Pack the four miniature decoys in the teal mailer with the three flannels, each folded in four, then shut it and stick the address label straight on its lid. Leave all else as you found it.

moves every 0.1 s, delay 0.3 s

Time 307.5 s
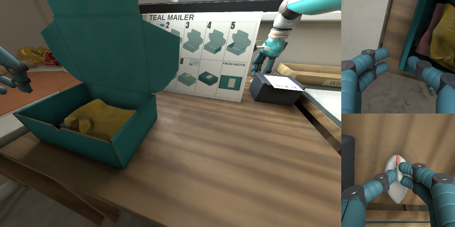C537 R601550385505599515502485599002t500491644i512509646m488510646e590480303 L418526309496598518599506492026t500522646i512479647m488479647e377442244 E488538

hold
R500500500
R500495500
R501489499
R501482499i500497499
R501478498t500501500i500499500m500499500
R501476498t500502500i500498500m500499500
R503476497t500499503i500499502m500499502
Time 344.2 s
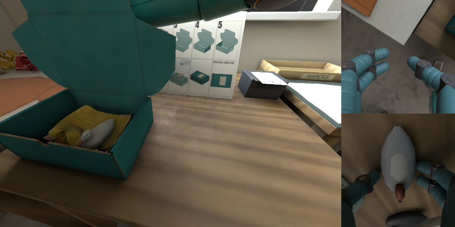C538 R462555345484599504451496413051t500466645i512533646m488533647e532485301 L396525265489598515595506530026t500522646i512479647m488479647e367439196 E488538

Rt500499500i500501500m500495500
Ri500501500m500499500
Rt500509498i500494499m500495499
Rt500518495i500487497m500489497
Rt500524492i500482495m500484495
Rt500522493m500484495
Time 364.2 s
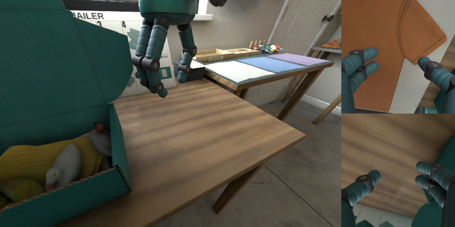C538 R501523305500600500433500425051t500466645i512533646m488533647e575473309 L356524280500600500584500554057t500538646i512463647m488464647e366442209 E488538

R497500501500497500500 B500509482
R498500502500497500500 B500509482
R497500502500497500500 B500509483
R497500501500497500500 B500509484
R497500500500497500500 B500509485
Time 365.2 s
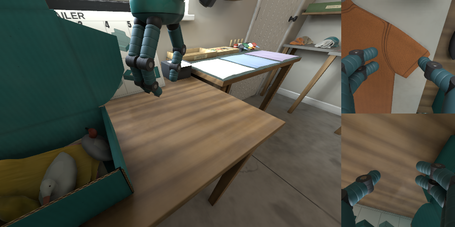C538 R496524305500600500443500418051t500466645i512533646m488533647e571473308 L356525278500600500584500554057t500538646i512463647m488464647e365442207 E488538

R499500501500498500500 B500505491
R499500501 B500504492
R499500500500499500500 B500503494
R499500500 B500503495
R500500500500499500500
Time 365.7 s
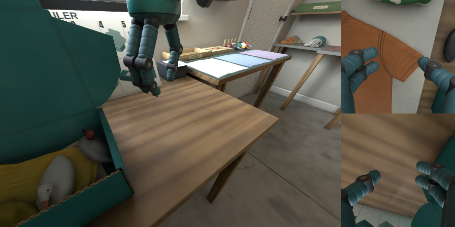C538 R495524305500600500447500415051t500466645i512533646m488533647e569473308 L356525278500600500584500554057t500538646i512463647m488464647e365442207 E488538

B500501498
hold
hold
hold
hold
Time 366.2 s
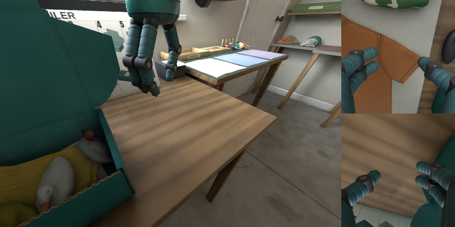C538 R495524305500600500448500414051t500466645i512533646m488533647e569473308 L356525278500600500584500554057t500538646i512463647m488464647e365442207 E488538

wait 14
L501501507500499500500t500501500i500499500m500498500
L502501516501497501500
L503502524501496501500
L503503529501495501500t500501500
L503503532501495501500
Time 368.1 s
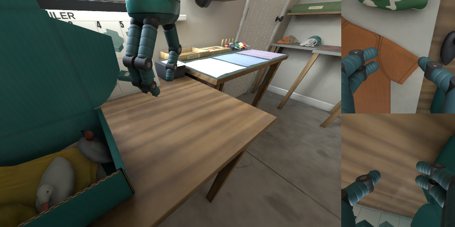C538 R495524305500600500448500414051t500466645i512533646m488533647e569473308 L356525280500600500583500555058t500538646i512463647m488463647e365442208 E488538

L503503532501495501500
L504503532501495501500
L504503532501495501500
L503502532502495502500
L503503531502495502500
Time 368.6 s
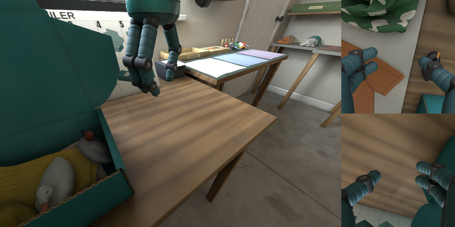C538 R495524305500600500448500414051t500466645i512533646m488533647e569473308 L358527295498600502578500563059t500539646i512463647m488462647e367445222 E488538

L503504531501495501500e511505529
L504505531501495501500
L504505532502495501500
L504508531501496501500
L504513528501498501500
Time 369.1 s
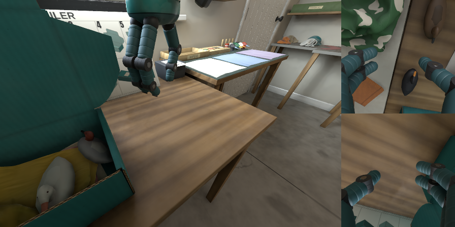C538 R495524305500600500448500414051t500466645i512533646m488533647e569473308 L360528312496600503572500570059t500539646i512463647m488462647e371449237 E488538

L505517526501499501500
L504518522
L504516519
L503514514
L503509510
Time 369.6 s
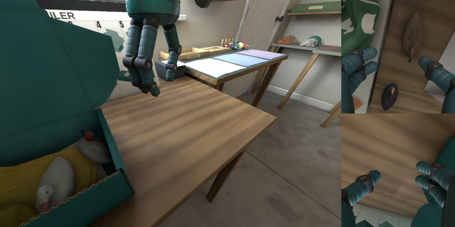C538 R495524305500600500448500414051t500466645i512533646m488533647e569473308 L363535328495600505568500574059t500539646i512463647m488462647e379456253 E488538

L501505505
hold
hold
hold
L501502500499500500500t500501500i500498500m500499500
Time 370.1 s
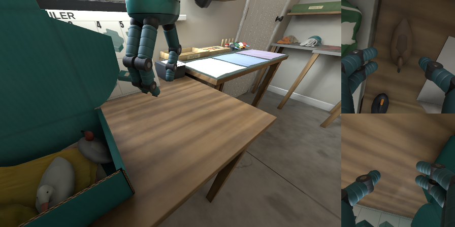C538 R495524305500600500448500414051t500466645i512533646m488533647e569473308 L364540333495600505568500574060t500539646i512463647m488462647e385462260 E488538

L502506501499501500500
L503510501499502499500
L503511502498503499500
L503512502
L502513501499502499500
L501513500
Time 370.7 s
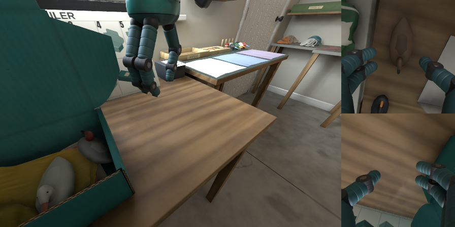C538 R495524305500600500448500414051t500466645i512533646m488533647e569473308 L364543333496600504569500573061t500540646i512461647m488462647e386464262 E488538

L501513500
L500514501
L499513501
L500512501
L500511500
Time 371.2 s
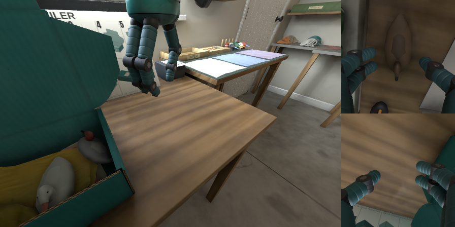C538 R495524305500600500448500414051t500466645i512533646m488533647e569473308 L366549334497600502571501570061t500540646i512461647m488461647e389470264 E488538

L501508500
L500505500
hold
hold
L500501500
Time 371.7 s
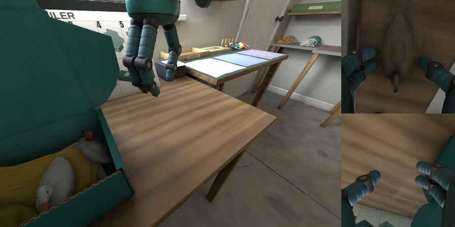C538 R495524305500600500448500414051t500466645i512533646m488533647e569473308 L366556334497600502571501570061t500540646i512461647m488461647e392474266 E488538

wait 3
Lt500501500
Lt500495500i500505500m500505500
hold
Li500505500
Lt500495500i500505500m500505500
Lt500495500i500505500m500505500
Lt500495500i500505500m500505500
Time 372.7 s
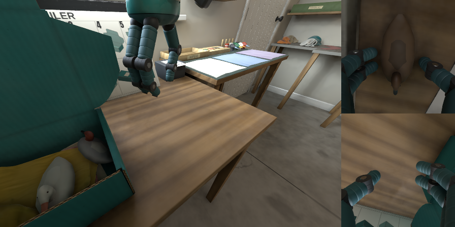C538 R495524305500600500448500414051t500466645i512533646m488533647e569473308 L366556334497600502571500571057t500538646i512464647m488464647e392475266 E488538

Lt500495500i500505500m500506500
Lt500495500i500506500m500506500
Lt500494500i500502500m500506500
Lt500499500i500500499m500506500
Lt500495499i500504499m500503499
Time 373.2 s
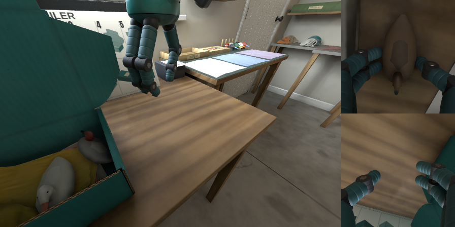C538 R495524305500600500448500414051t500466645i512533646m488533647e569473308 L366556334497600502571500571046t500533646i512470647m488469647e392475266 E488538

Lt500487496i500511497m500509497
Lt500478493i500517496m500515495
Lt500476492i500518495m500517495
Li500518495
Lt500478493
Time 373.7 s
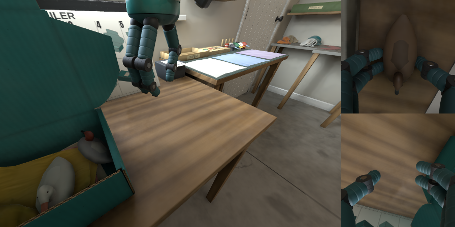C538 R495524305500600500448500414051t500466645i512533646m488533647e569473308 L366556334497600502571500571042t500532646i512472647m488473647e392475266 E488538

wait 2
L500499500
L500498500
L500497500
L500496500
L500496500
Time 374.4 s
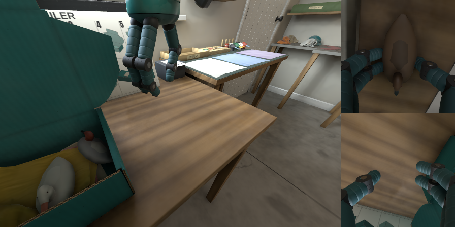C538 R495524305500600500448500414051t500466645i512533646m488533647e569473308 L366556334497600502571501571040t500530645i512472646m488474646e392475266 E488538

L500495500
L500494500
L500493501
L500493500
L500492500
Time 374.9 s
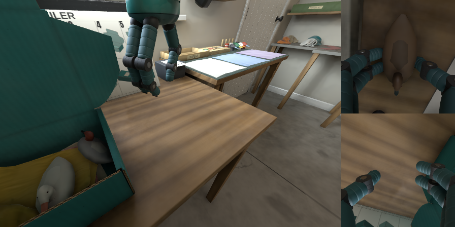C538 R495524305500600500448500414051t500466645i512533646m488533647e569473308 L366554334497600502571501571040t500530645i512472646m488474646e391473265 E488538

L500491500
L500492500
L500495500
hold
hold
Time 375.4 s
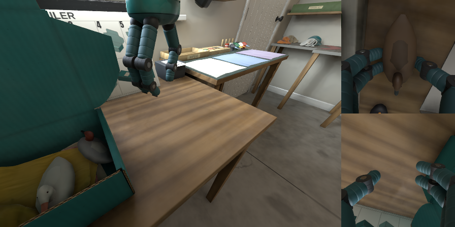C538 R495524305500600500448500414051t500466645i512533646m488533647e569473308 L365550334497600502571501571040t500530645i512472646m488474646e390470265 E488538

hold
L500492499
L501484497
L501476493
L503474488
L506478480e480472477
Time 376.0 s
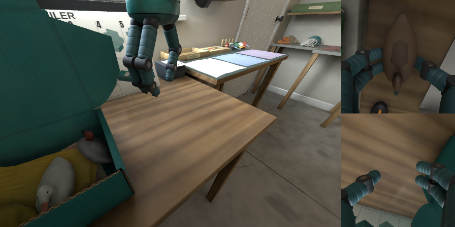C538 R495524305500600500448500414051t500466645i512533646m488533647e569473308 L366548334497600502571501570040t500530645i512472646m488474646e389468264 E488538

L510486473
L511491468
L512494467
L512494468
L510494468
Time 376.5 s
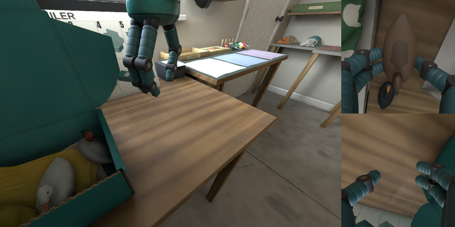C538 R495524305500600500448500414051t500466645i512533646m488533647e569473308 L368536325496600502571501570040t500530645i512472646m488474646e379456253 E488538

L507495467499500499500
L504496466
L500497466
L497497466
L494498466
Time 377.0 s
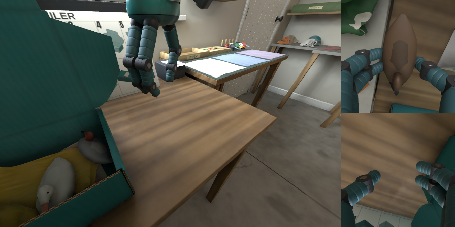C538 R495524305500600500448500414051t500466645i512533646m488533647e569473308 L373533308497600502571501570040t500530645i512472646m488474646e371448237 E488538

L491499466
L490500467
L490500467
L490499467
L490499467
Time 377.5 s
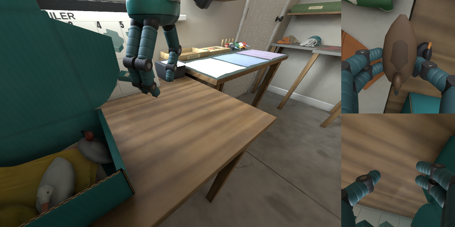C538 R495524305500600500448500414051t500466645i512533646m488533647e569473308 L371532290497600502571501570040t500530645i512472646m488474646e366445219 E488538

L491499470
L492499473
L494499480
L496500487
L498500493
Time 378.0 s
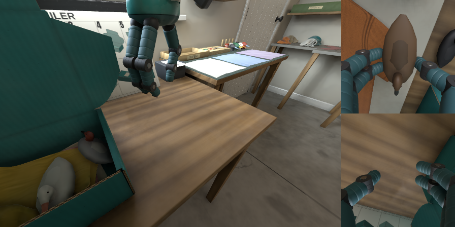C538 R495524305500600500448500414051t500466645i512533646m488533647e569473308 L365532272497600502571501570040t500530645i512472646m488474646e365442203 E488538

hold
L500500500
hold
L500500501
R501500501 L501500502 B500500501
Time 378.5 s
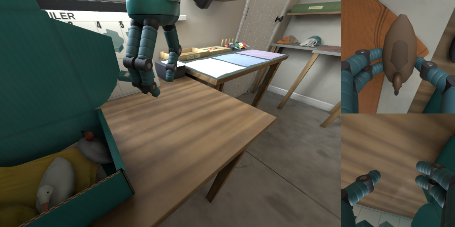C538 R495524305500600500448500414051t500466645i512533646m488533647e569473308 L363531266497600502571501570040t500530645i512472646m488474646e366441197 E488538

R503500501500501500500 L502500505 B499500503
R505500502 L503500507500501500500 B498501506
R506500502500502500500 L504500510500502500500 B498501508
R508500503500502500500 L505500513500502500500 B498501510
R510500504500502500500 L506500516500502500500 B497502512
R512500505500503500500 L508499518500503500500 B496502514
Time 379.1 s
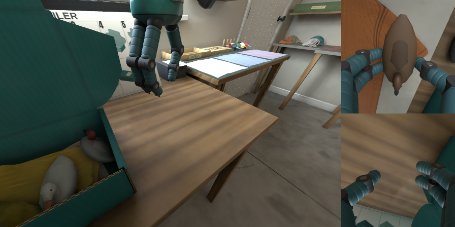C537 R501522311500600500448500415051t500466645i512533646m488533647e575471313 L369529272497600502571501570040t500530645i512472646m488474646e371439203 E488538

R512500505500503500500 L508499519500503500500 B495502515
R513500505500503500500 L510500521500504500500 B495502517
R515500506500504500500 L512500523501504500500e502500523 B495502519
R516500506500504500500 L512500525501504500500 B495502520
R518500506500504500500 L513499527500504500500 B494503521
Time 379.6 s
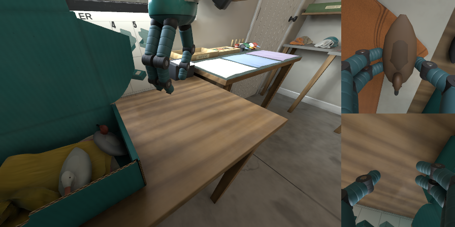C538 R500523308500600500444500417051t500466645i512533646m488533647e574472308 L366530275497600501574501567040t500530645i512472646m488474646e364442206 E488538

R519500506500505500500 L514500527500504500500 B494503522
R519500506500505500500 L515501527500505500500 B494503523
R519500506500504500500 L516500528500505500500 B494503524
R520500505500504500500 L517500528500505500500 B493503524
R520500505500505500500 L518500528500505500500 B493503524
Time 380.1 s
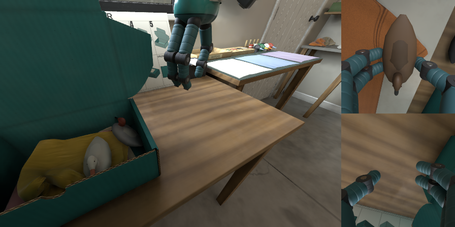C538 R511522311500600500438500422051t500466645i512533646m488533647e585471306 L375530288497600502579501562040t500530645i512472646m488474646e368442218 E488538

R520500504500505500500 L518500527501505500500 B493503524
R520500504500505500500 L518500527501504500500 B494503524
R519500504500505500500 L518500526500504500500 B494503523
R519500504500504500500 L518500525500505500500 B494503522
R518500503500504499500 L518500523500505500500 B494503521
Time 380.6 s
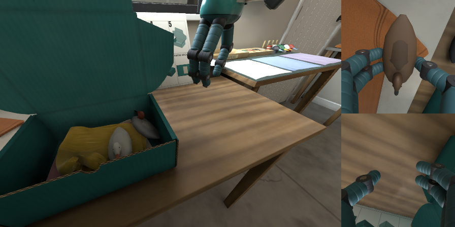C537 R522519313500600500431500428051t500466645i512533646m488533647e596466300 L385526303498600503585501553040t500530645i512472646m488474646e372441233 E488538

R517500502500504499500 L517499522500504500500 B494502521
R516500502500504500500 L516499520500503500500 B495502519
R515500502500504501500 L515500519501503500500 B495502517
R513500502500503500500 L514500517501503500500e512499517 B496502516
R512501501500502500500 L512500514500503501500e511499514 B496502514
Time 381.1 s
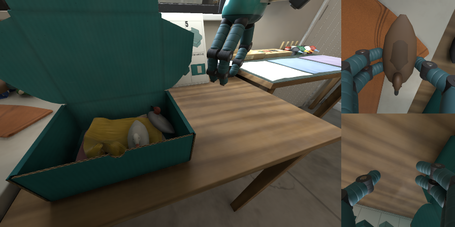C538 R532520317501600500426500433051t500466645i512533646m488533647e604466298 L394528317498600502588501547040t500530645i512472646m488474646e378445247 E488538

R511500501500502500500 L511499513500503501500 B497502512
R509500500499502500500 L510501510500502500500 B497501510
R506500500500502500500 L507500508 B498501508
R504500501 L505500505500501500500 B498501506
R503500501500501500500 L502500503
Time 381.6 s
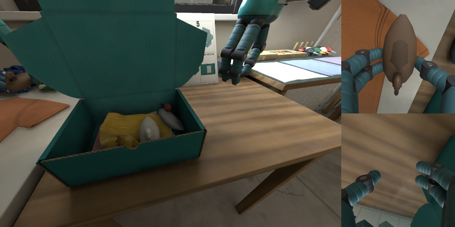C538 R537522317500600500422500438051t500466645i512533646m488533647e608466293 L400529326497600503591501541040t500530645i512472646m488474646e381448256 E488538

R501500500 L501500501
hold
hold
hold
L500500498
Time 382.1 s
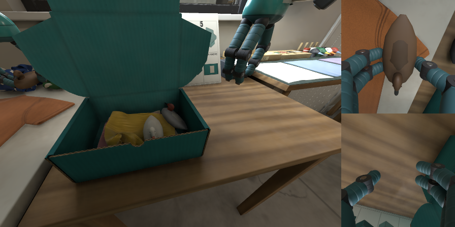C538 R539522317500600500420500440051t500466645i512533646m488533647e610465292 L402529328498600503592501540040t500530645i512472646m488474646e383448258 E488538

L502500492
L503499484
L504499475
L505499468501500501500
L506499465
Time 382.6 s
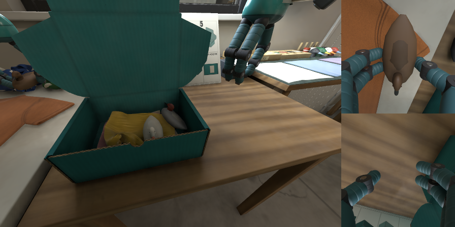C538 R539522317500600500420500439051t500466645i512533646m488533647e610465292 L403529326498600503592501540040t500530645i512472646m488474646e382448257 E488538

L507498466
L507499466
L507499466500500501500
L507499466e491492479
L508499466500500501500e493492481
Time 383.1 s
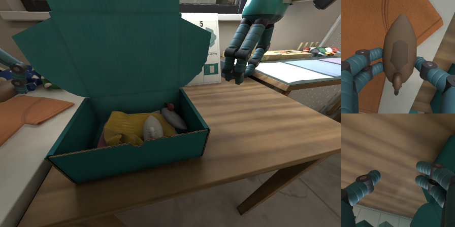C538 R539522317500600500420500439051t500466645i512533646m488533647e610465292 L406529309496600504592502540040t500530645i512472646m488474646e375444246 E488538

L512499467
L517499470499501501500
L523499476499501502500
L529498485499500503500
L533499494498500503500
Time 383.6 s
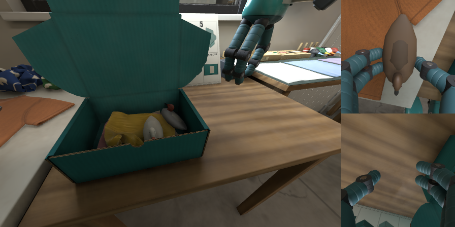C538 R539522317500600500420500439051t500466645i512533646m488533647e610465292 L411528291495600505592503540040t500530645i512472646m488474646e370441235 E488538

L535500500498500502500
L535500503498501502500e520498534
L535499504498501502500
L534499505498500502500
L535499506499500502500
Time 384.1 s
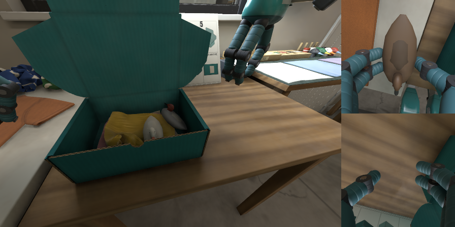C538 R539522317500600500420500439051t500466645i512533646m488533647e610465292 L427528285490599502592508539040t500530645i512472646m488474646e374441244 E488538

L535500507499500502500
L535501508
L534502509500500501500m500517495e529501526
L534502510e530500524
L533502511
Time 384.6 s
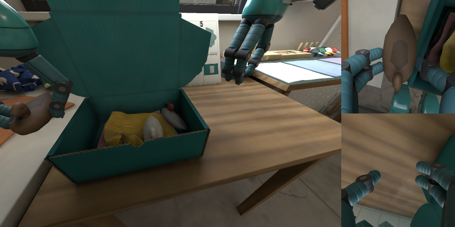C538 R539522317500600500420500440051t500466645i512533646m488533647e610465292 L446528288486599500592513538040t500530645i512472646m488474646e388441261 E488538

L532504511
L528511509
L522519507
L512525504
L504526502
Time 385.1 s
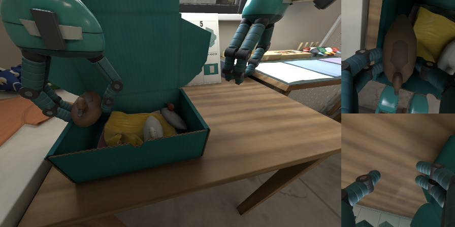C538 R539522317500600500420500440051t500466645i512533646m488533647e610465292 L464529293485599500591514538040t500530645i512472646m488474646e404443274 E488538

L500521500
L499515500
L499507500
L500502500
hold
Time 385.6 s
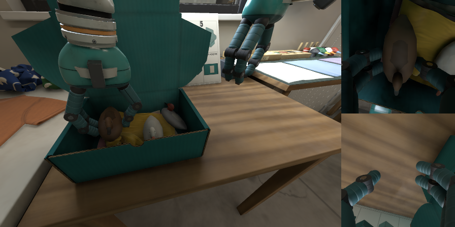C538 R539522317500600500420500439051t500466645i512533646m488533647e610465292 L468541295485599499591514538040t500530645i512472646m488474646e411451279 E488538

hold
L500501499
L501503499
L501505499
L502506500
L502506500
L501506500
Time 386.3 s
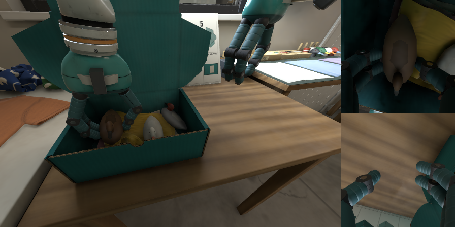C538 R539522317500600500420500440051t500466645i512533646m488533647e610465292 L468543295485599500591514538040t500530645i512472646m488474646e411453279 E488538

L500506500
L500507500
L500506500
L500505500e503500501
L500504500
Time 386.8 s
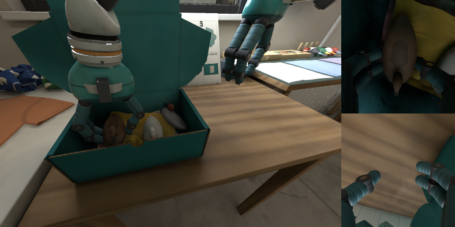C538 R539522317500600500420500440051t500466645i512533646m488533647e610465292 L469546295485599500591514538040t500530645i512472646m488474646e412455280 E488538

L500503500
hold
L500501500
hold
hold
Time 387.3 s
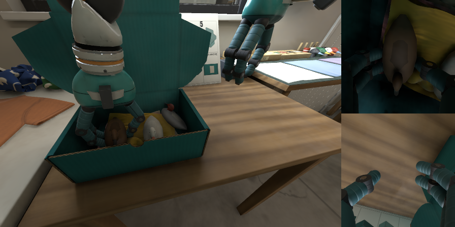C538 R539522317500600500420500439051t500466645i512533646m488533647e610465292 L469549295485599500591514538040t500530645i512472646m488474646e413456280 E488538

Lt500480494i500516496m500515496
Lt500490497i500507498m500506498
Lt500501500i500498500m500496500
Lt500505500i500494500m500492500
Lt500505500i500494500m500492500
Lt500505501
Li500498500m500498500
hold
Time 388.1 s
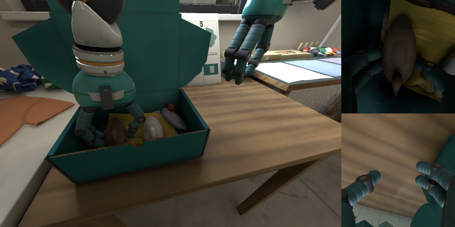C538 R539522317500600500420500439051t500466645i512533646m488533647e610465292 L469549295485599500591514538045t500532645i512469647m488470646e413456280 E488538

hold
hold
L501498500t500501500
L501495500
L501492500
